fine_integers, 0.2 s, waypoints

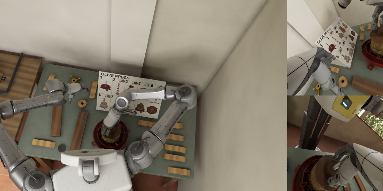R 346 -171 202, 1 1 -100, -53 85 1, 66, tips 12 10 134, 25 91 135, 7 92 136, -11 43 71. L 587 -33 203, -11 -4 -99, -33 94 0, 104, tips 9 10 133, 26 -113 135, 7 -113 135, -11 -44 72. Base. Camera -152 -20 1769, 37 -23 -90, -31 -94 11
34642,-17061,20234,-8695,30107,125,6550,1191,982,13385,2529,9118,13539,702,9186,13580,-1077,4339,7127,58683,-3314,20326,5054,-29868,320,10370,879,990,13288,2551,-11258,13482,681,-11308,13486,-1095,-4357,7156,0,0,0

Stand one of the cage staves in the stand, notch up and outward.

34641,-17098,22651,-8695,30108,117,6534,1181,1016,13384,2524,9112,13542,698,9250,13582,-1070,4326,7065,58686,-3321,20335,5055,-29871,321,10370,920,1008,13288,2537,-11162,13508,696,-11390,13467,-1096,-4357,7145,-1,1,0
